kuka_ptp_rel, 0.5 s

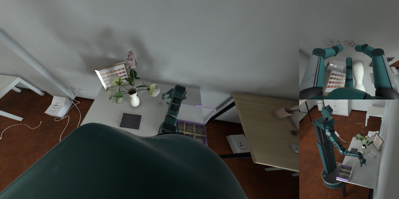R joints -17 25 82 4 -72 -150, 531 206 82, -15 36 -92, -98 7 18, 37, tips 0 -27 153, 23 13 153, -23 13 153. Torso joints 679. Base. Head 38 58. Camera 84 43 809, 42 33 -85, 62 -79 0

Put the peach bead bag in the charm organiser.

PTP_REL {A1 -2.88, A2 -0.85, A3 -4.11, A4 3.37, A5 3.84, A6 -0.02}
